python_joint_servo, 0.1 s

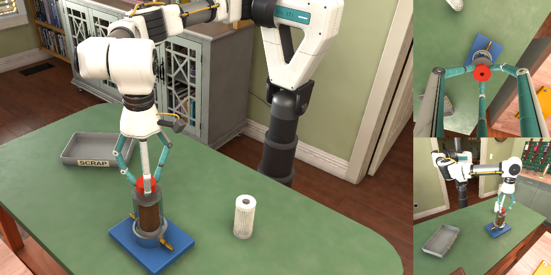R joints 87 8 -76 52 -101 99 -134, 646 37 194, 0 0 -100, 100 -5 0, 38, tips 0 -25 199, 21 13 199, -23 13 199. Torso joints 504. Camera 1010 551 744, -61 -56 -56, -69 73 2
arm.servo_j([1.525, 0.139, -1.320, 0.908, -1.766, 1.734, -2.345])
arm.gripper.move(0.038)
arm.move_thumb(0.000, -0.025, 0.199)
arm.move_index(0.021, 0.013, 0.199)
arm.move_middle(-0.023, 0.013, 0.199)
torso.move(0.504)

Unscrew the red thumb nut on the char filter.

arm.servo_j([1.532, 0.144, -1.336, 0.913, -1.750, 1.728, -2.695])
arm.gripper.move(0.023)
arm.move_thumb(0.000, -0.012, 0.196)
arm.move_index(0.004, 0.001, 0.193)
arm.move_middle(-0.006, 0.002, 0.194)
